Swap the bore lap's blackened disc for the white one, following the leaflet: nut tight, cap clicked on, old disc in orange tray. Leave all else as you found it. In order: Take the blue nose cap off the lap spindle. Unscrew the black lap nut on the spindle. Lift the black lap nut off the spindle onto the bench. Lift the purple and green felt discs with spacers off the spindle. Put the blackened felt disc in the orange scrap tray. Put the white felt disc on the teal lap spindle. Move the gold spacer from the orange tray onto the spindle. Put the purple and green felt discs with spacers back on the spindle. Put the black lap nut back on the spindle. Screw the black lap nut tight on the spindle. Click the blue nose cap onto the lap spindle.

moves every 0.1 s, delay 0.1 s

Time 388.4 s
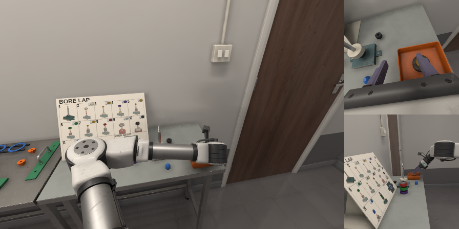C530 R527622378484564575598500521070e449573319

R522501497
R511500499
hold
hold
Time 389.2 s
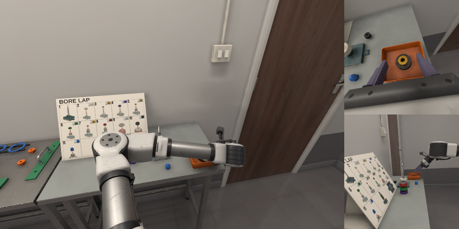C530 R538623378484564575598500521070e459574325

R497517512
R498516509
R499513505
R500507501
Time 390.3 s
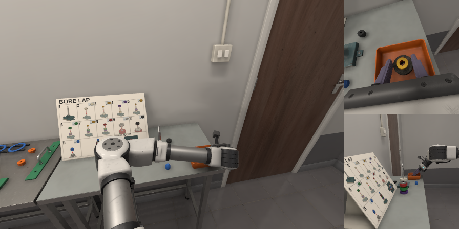C530 R537630382484564575598500521045e458579325

R500500500500500500468
hold
hold
R500492500
R500482500
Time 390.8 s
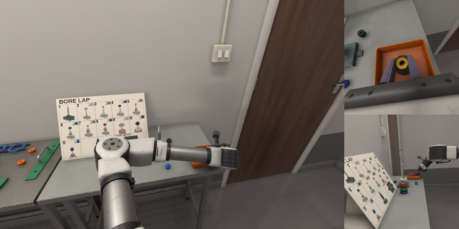C530 R537630382484564575598500521028e458579325

R499468501500499500500
R497455501
R493448501
R489446502
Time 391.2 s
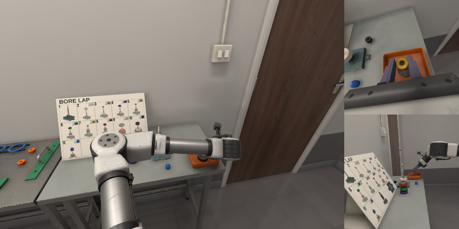C530 R536618382483564575598500522028e457573324

R482448504500499500500
R475452505
R465460506
R457468507500499500500
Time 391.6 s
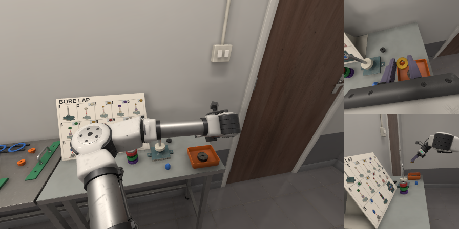C530 R529596383483565574597500522028e451563319

R450480508
R446491508
R445498508500499500500
R446500508
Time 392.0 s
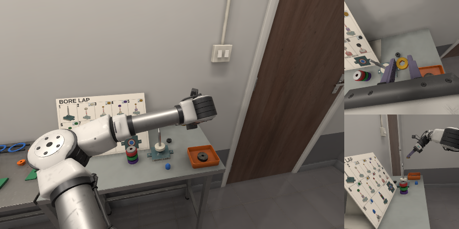C530 R509587386482565574597500523028e437561308

R450501507501499500500
R457504506e478506474
R472507504e487506484
R486509502e494506493
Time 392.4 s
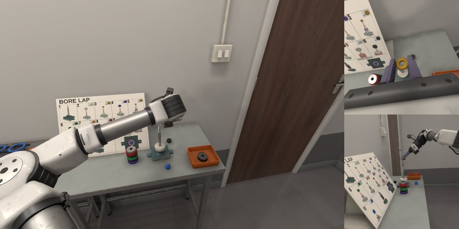C530 R488587389482564574597500524028e425565295

R496507501
hold
hold
hold
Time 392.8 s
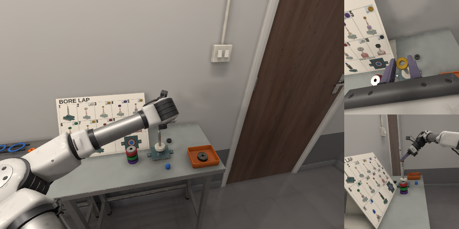C530 R484590390481564575597500525028e423567293

hold
R500504500
R500510500
R500515500
R500517500
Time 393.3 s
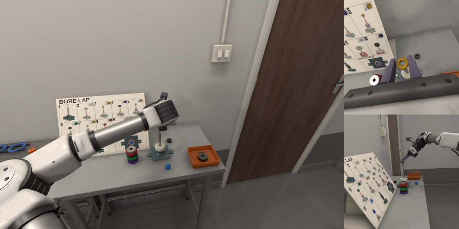C530 R484593390481564574597500525028e423568293

R500518500
R500518500
R500516499
R500513499
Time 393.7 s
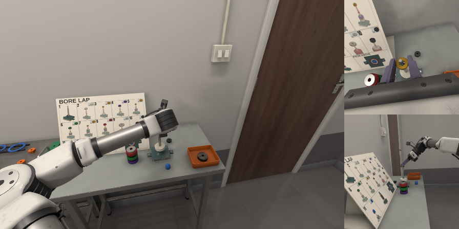C530 R484600390481564575597500525028e422572294

R500508500499500500500
hold
R500500500
hold
R500501500
R500506500
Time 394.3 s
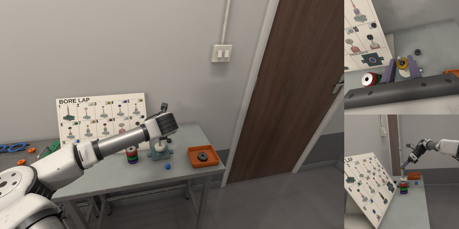C530 R484603390481565574597500525028e422573294

R500514500
R500525500
R500532500
R500532500
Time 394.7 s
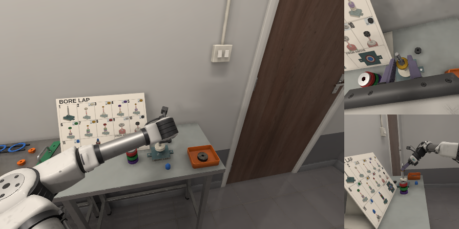C530 R484609390481565574597500525028e422577294

R500527500
R500519500
R501511500500500500517
R501505500
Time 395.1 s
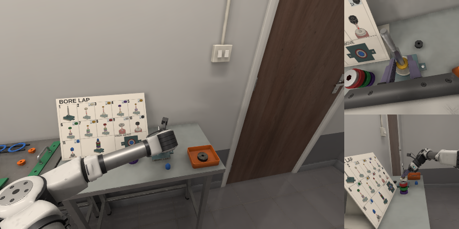C530 R484620390481565574597500525028e422583294

hold
hold
hold
hold
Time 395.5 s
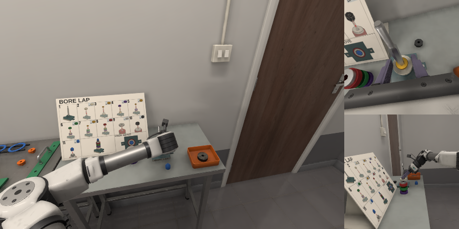C530 R484622390481565574597500525045e422584294

R500495496
R500489492
R497484486e495488491
R491482481
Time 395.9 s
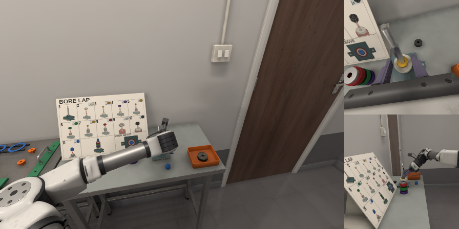C530 R484619388481564574597500524045e421583293

R479485476500501500500
R468491475500502500532
R459497476
R456501479
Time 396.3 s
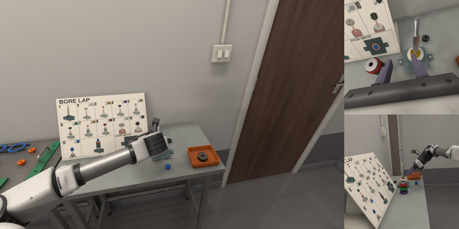C530 R474613378482564575597500523045e414579281

R457504481500501500500e485504449
R462505483e488502452
R471504487500501500500
R482502492
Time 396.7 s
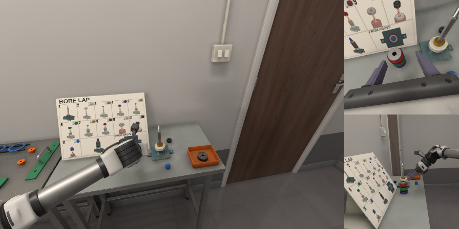C530 R457614370483564575598500522077e408581260

R492501497
R497500499
hold
R500500500
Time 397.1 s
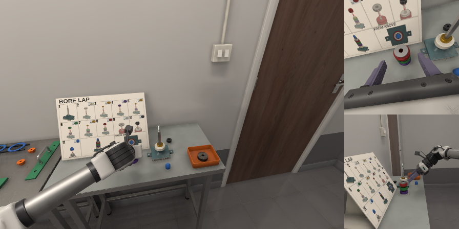C530 R453615368483564575598500521077e407581254

R500501501500500500493
R500506503
R499512507
R498522512
R497531516
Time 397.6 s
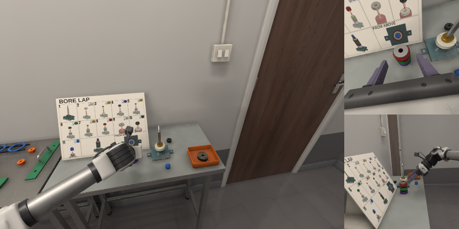C530 R453617369483564575598500521070e407583255

R497533517
R497529516
R497521512e503511509
R498514509e502507506
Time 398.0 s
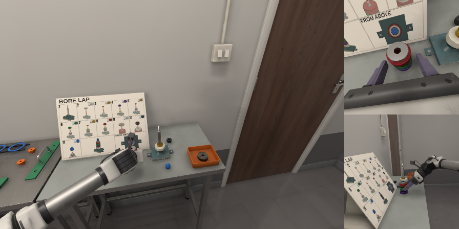C530 R452630376483564575598500522070e408592260

R499507504e501503503
hold
hold
R500499500500500500460
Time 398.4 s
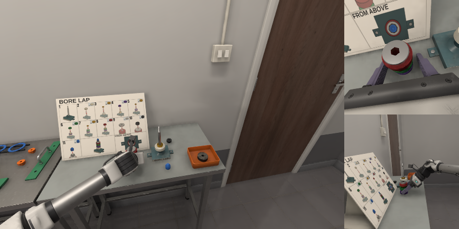C530 R451634379483564575598500521070e408594262

R500500500500500500460
R500500500500500500460
hold
R500500500500500500460
R500500500500500500460
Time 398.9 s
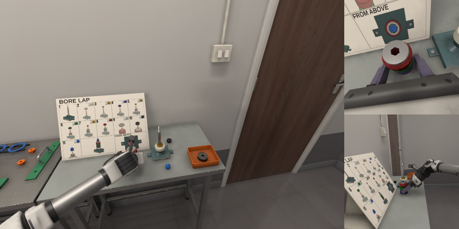C530 R451634379483564575598500521052e408594262

R500500500500500500490
R500500500500500499490
R500500500500500499490
hold
hold
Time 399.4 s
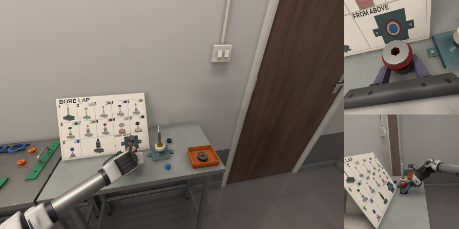C530 R451634379484564575598500521050e408594261

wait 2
R500495500
R500488500
R500476501
R500466500
R501458500e499473503
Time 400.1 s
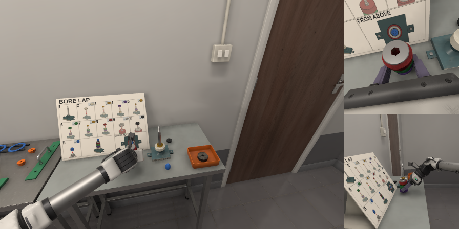C530 R451629379484565575598500521050e408591262

R502454501
R504453502
R506454502
R510454503e505470508
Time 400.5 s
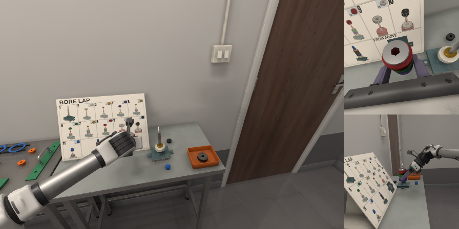C530 R452611379484565575598500521050e408580263

R513455505
R518459506500499501500
R523465508
R528476509
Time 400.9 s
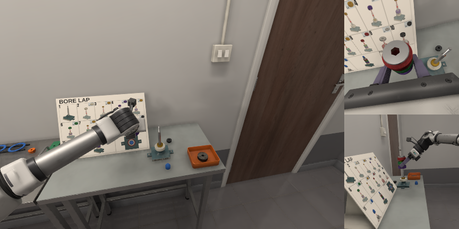C530 R458592381484565575598500522050e411568268

R532486511
R537494512
R540498513
R536502511
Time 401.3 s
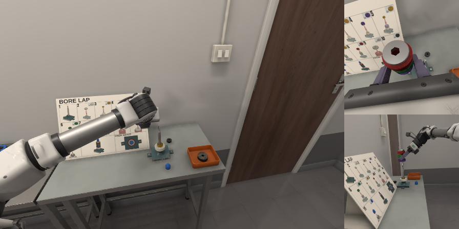C530 R471585385483565574598500522050e417561280

R529505509
R517506505
R507507502
R502505500
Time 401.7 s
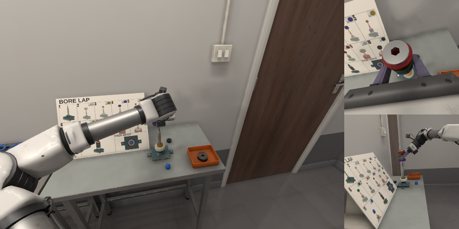C530 R484587389483565574597500522050e423559290

hold
hold
hold
R499504501
